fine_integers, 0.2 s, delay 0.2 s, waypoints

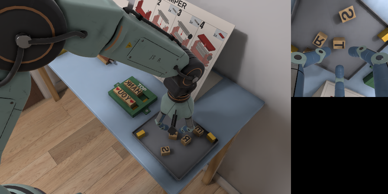R 469 -98 63, 0 0 -100, -7 100 0, 37, tips 0 -27 147, 23 14 147, -23 14 146. Base. Camera 158 -330 687, 40 47 -79, 74 -67 -3
46865,-9845,6325,-1134,31386,77,3722,0,-2652,14682,2298,1356,14671,-2292,1357,14635,0,0,0

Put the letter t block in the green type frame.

46813,-9992,4373,-1024,31398,-43,3691,0,-2660,14681,2323,1401,14688,-2283,1339,14653,0,10,-1
